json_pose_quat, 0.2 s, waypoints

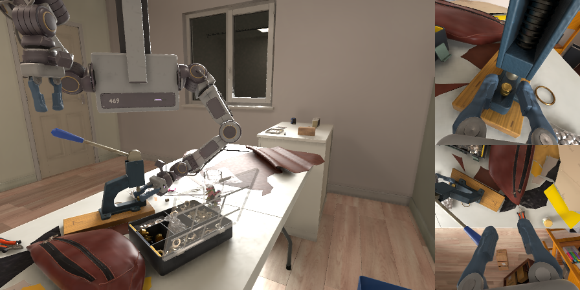R 380 -200 326, 0 0 -100, 86 -50 0, 28. L 207 -22 -5, 48 -84 -27, -87 -49 0, 26. Base. Camera 1046 5 363, -93 28 -23, 29 96 -1
{"right": {"position": [0.380, -0.200, 0.326], "rotation": [0.002, -0.867, -0.499, 0.000], "gripper": 0.028}, "left": {"position": [0.207, -0.022, -0.005], "rotation": [0.304, 0.688, -0.401, 0.524], "gripper": 0.026}, "base": [0.000, 0.000, 0.000]}

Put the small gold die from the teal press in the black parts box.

{"right": {"rotation": [0.002, -0.867, -0.498, 0.001]}, "left": {"position": [0.207, -0.021, -0.005], "gripper": 0.000}}
